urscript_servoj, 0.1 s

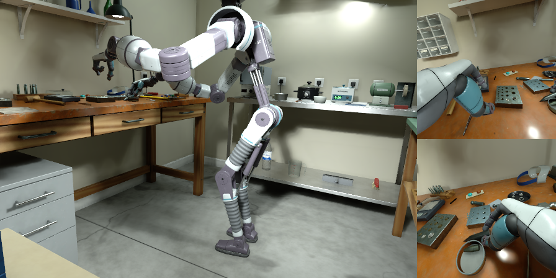R joints 58 19 -47 99 23 -60 81, 779 115 930, 11 68 -73, 98 -21 -4, 4, tips 19 40 153, 28 74 155, 9 56 78. L joints 20 66 4 115 57 -42 42, 693 436 1064, 38 -38 -84, -92 -18 -34, 31, tips 22 -23 153, 22 -94 155, 9 -54 92. Torso joints 499. Base. Camera -545 1629 1069, 43 -88 -21, -90 -44 4
servoj([1.0106, 0.3302, -0.8190, 1.7247, 0.4080, -1.0468, 1.4088]) # right
rq_move(245) # right
set_thumb([0.019, 0.040, 0.153]) # right
set_index([0.028, 0.074, 0.155]) # right
set_middle([0.009, 0.056, 0.078]) # right
servoj([0.3527, 1.1573, 0.0658, 2.0141, 0.9963, -0.7347, 0.7351]) # left
rq_move(189) # left
set_thumb([0.022, -0.023, 0.153]) # left
set_index([0.022, -0.094, 0.155]) # left
set_middle([0.009, -0.054, 0.092]) # left
set_torso([0.499])
set_base([0.000, 0.000, 0.0000])

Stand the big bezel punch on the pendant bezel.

servoj([1.0685, 0.3081, -0.8570, 1.7264, 0.3736, -1.1748, 1.3924]) # right
rq_move(255) # right
set_thumb([0.025, 0.073, 0.139]) # right
set_index([0.030, 0.041, 0.139]) # right
servoj([0.3512, 1.1571, 0.0665, 2.0142, 0.9967, -0.7340, 0.7347]) # left
set_index([0.021, -0.093, 0.155]) # left
set_middle([0.009, -0.054, 0.093]) # left
set_base([0.000, 0.000, -0.0004])
